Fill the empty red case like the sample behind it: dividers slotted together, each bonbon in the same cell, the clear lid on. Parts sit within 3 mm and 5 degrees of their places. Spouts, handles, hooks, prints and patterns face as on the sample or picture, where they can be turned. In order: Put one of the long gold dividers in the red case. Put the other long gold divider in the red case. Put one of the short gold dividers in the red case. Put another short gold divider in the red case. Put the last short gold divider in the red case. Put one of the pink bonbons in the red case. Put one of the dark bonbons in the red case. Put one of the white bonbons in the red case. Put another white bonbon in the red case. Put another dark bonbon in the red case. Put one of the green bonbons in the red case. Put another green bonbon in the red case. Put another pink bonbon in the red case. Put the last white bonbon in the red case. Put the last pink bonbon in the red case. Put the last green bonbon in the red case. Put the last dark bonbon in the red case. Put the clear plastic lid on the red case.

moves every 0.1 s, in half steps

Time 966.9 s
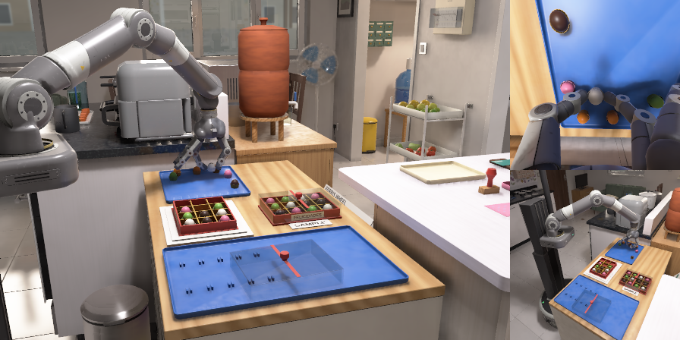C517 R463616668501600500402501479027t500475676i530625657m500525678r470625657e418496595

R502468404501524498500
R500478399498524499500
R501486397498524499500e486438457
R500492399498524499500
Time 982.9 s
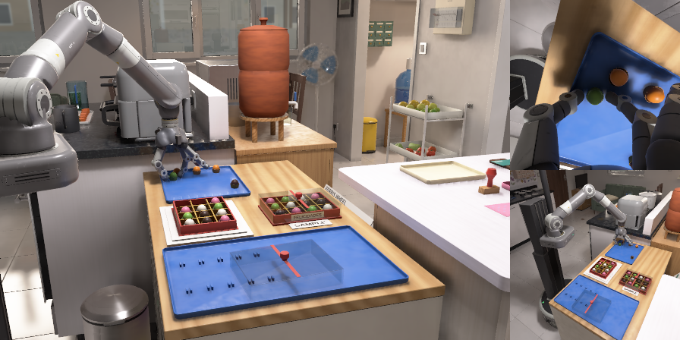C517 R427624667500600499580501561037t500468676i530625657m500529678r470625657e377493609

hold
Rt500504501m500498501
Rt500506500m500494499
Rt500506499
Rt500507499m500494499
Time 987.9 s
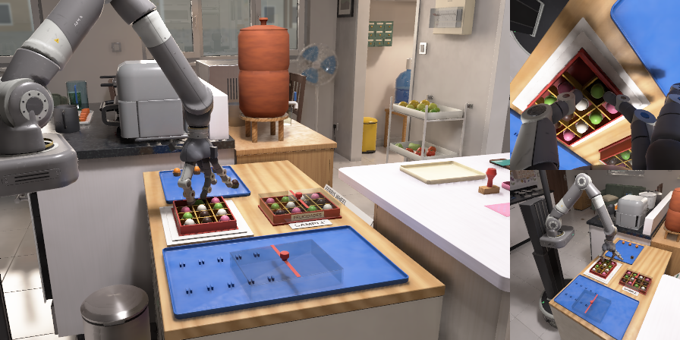C517 R459616586496600493551507586037t500465676i530625657m500526678r470625657e406466577

R508482520t500503500m500504500
R518468543502498501500
R531474572503496499500
R540490593503494499500
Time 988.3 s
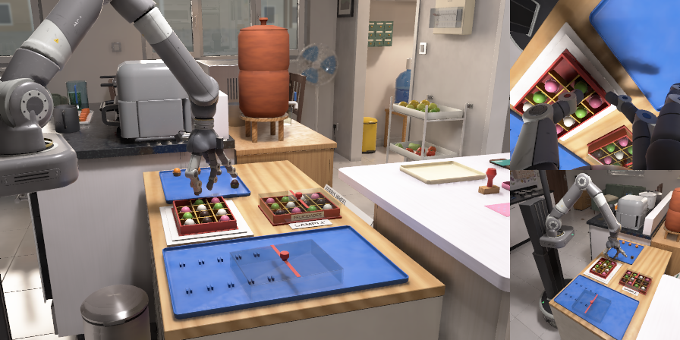C517 R464611597497600495549506587039t500467676i530625657m500529678r470625657e405467578

R545498601503494499500e508542542
R546500600504492497500
R543500601504492497500
R543502601504494497500
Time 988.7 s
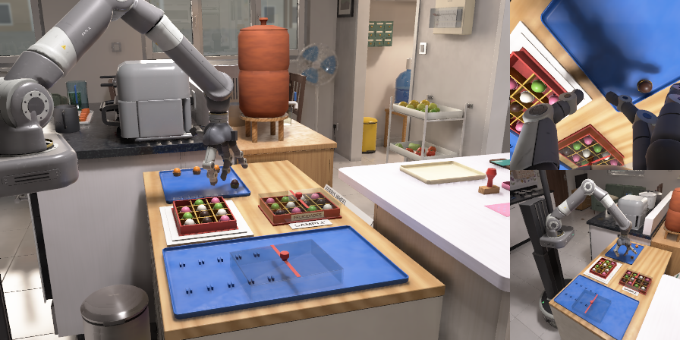C517 R473611617498600496544505589039t500467676i530625657m500530678r470625657e408477587

R545506601505494498500
R544510599505492498500
R538518584505494498500
R530524569504496497500
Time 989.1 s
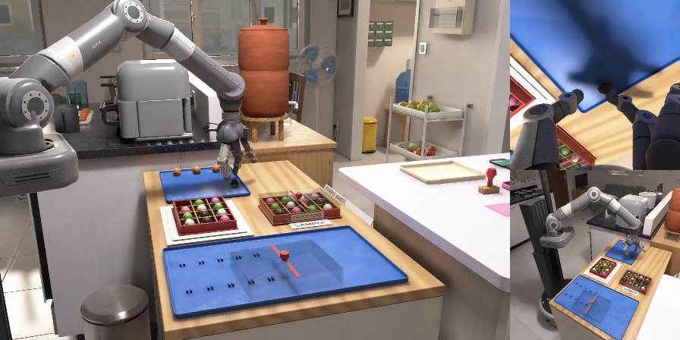C517 R482613638498600498540502592039t500468676i530625657m500530678r470625657e413490594

R518518539504498497500
hold
hold
hold
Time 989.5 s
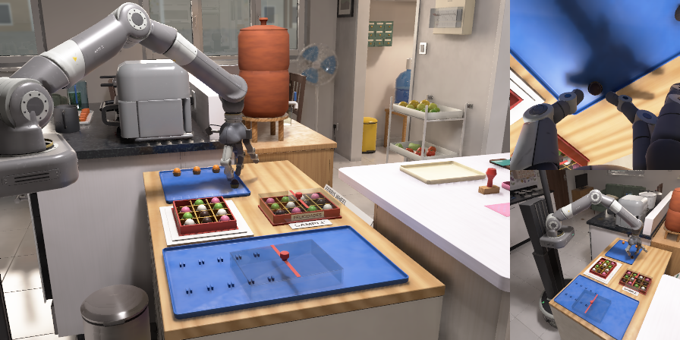C517 R484616643500600499539501592039t500468676i530625657m500530678r470625657e415495596

R500520500
R500538500
R501540498
R503528499
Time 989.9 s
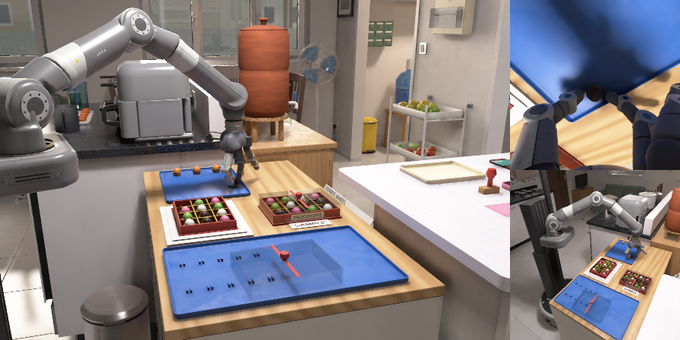C517 R484623643499600499539501592039t500468676i530625657m500530678r470625657e416498597

R501516498
hold
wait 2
Rt500504501m500498501
Rt500506500m500494499
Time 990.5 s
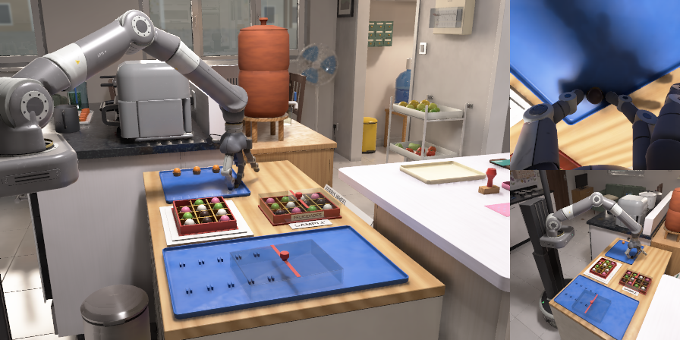C517 R485624643500600500539501592038t500468676i530625657m500529678r470625657e417499597

Rt500506499
Rt500507499m500494499
Rt500507499m500494499
hold
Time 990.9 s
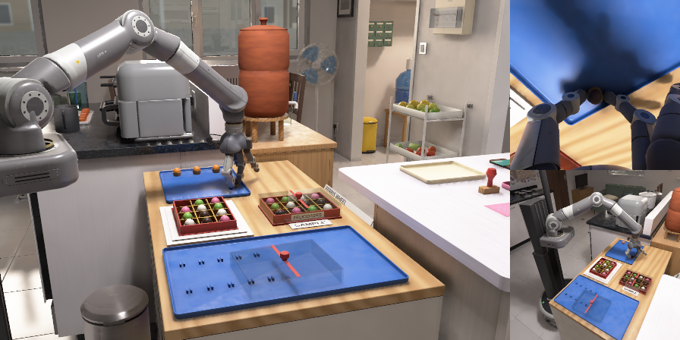C517 R485624643500600500539501592029t500474676i530625657m500526678r470625657e417499597

Rm500494498
hold
hold
R493470492e485476499
